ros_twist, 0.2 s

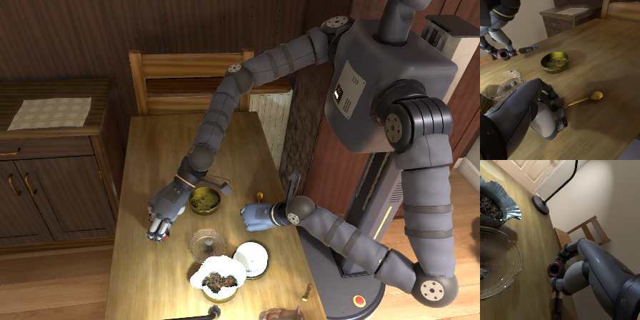R 629 175 62, 35 6 -93, 54 80 26, 35, tips 14 21 124, 23 70 125, 6 71 125, -10 43 56, -22 42 51. L 359 112 2, -12 -42 -90, -96 26 0, 0, tips 18 -35 106, 19 -56 108, 6 -37 69, -10 -40 59, -21 -40 53. Camera 550 749 822, -15 -73 -67, -99 15 5

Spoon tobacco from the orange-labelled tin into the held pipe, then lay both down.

right_twist: {linear: {x: -0.005, y: 0.032, z: -0.018}, angular: {x: -0.06, y: -0.13, z: 0.06}}
right_gripper: {position: 0.020}
right_thumb: {thumb_x: 0.000, thumb_y: 0.000, thumb_z: 0.000}
right_index: {index_x: 0.000, index_y: 0.000, index_z: 0.000}
right_middle: {middle_x: 0.000, middle_y: 0.000, middle_z: 0.000}
right_ring: {ring_x: 0.000, ring_y: 0.000, ring_z: 0.000}
right_little: {little_x: 0.000, little_y: 0.000, little_z: 0.000}
left_twist: {linear: {x: 0.002, y: 0.001, z: -0.014}, angular: {x: 0.00, y: 0.00, z: 0.00}}
left_gripper: {position: 0.000}
left_thumb: {thumb_x: 0.000, thumb_y: 0.000, thumb_z: 0.000}
left_index: {index_x: 0.000, index_y: 0.000, index_z: 0.000}
left_middle: {middle_x: 0.000, middle_y: 0.000, middle_z: 0.000}
left_ring: {ring_x: 0.000, ring_y: 0.000, ring_z: 0.000}
left_little: {little_x: 0.000, little_y: 0.000, little_z: 0.000}
